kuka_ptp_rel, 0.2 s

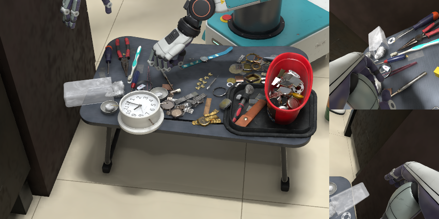R joints 97 14 -123 86 -143 55 -75, 625 3 232, 0 0 -100, 100 0 0, 93, tips 15 -10 122, 21 103 119, 4 105 123, -13 105 119, -28 101 98. L joints 19 29 -47 89 0 -39 41, 464 120 48, 0 0 -100, -96 27 0, 4, tips 18 -31 104, 18 -65 105, 6 -36 87, -8 -31 78, -18 -32 70. Torso joints 158. Camera 1129 1099 984, -41 -61 -68, -81 58 -4

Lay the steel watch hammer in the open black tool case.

L: PTP_REL {A1 0.52, A2 -1.03, A3 -0.09, A4 -2.47, A5 -0.20, A6 1.39, A7 -0.21}
L: GRIP(4.7)
